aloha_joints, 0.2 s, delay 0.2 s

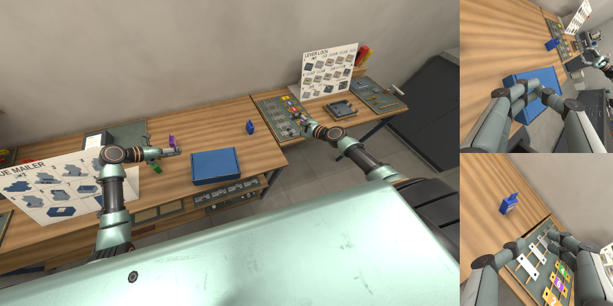R joints -12 52 88 101 -23 -11, 556 -466 168, 84 27 -47, 53 -57 63, 35, tips 0 -27 146, 12 25 146, -12 25 146. L joints 9 10 98 61 -84 79, 523 106 193, 27 -77 -58, -40 -64 66, 0, tips 0 5 145, 12 -3 146, -12 -3 146. Torso joints 824. Base. Camera 117 -28 770, 50 -13 -86, -26 -97 -1
[0.155, 0.183, 1.705, 1.066, -1.458, 1.382, 0.00, 0.000, 0.005, 0.145, 0.012, -0.003, 0.146, -0.012, -0.003, 0.146, -0.215, 0.904, 1.533, 1.758, -0.405, -0.194, 0.27, 0.000, -0.027, 0.146, 0.012, 0.025, 0.146, -0.012, 0.025, 0.146, 0.824, 0.000, 0.000, 0.000]

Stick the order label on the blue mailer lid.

[0.151, 0.183, 1.713, 1.065, -1.458, 1.385, 0.00, 0.000, 0.003, 0.144, 0.012, -0.002, 0.146, -0.012, -0.001, 0.145, -0.221, 0.910, 1.536, 1.770, -0.399, -0.200, 0.28, 0.000, -0.026, 0.146, 0.012, 0.025, 0.146, -0.012, 0.025, 0.146, 0.824, 0.001, 0.064, 0.187]
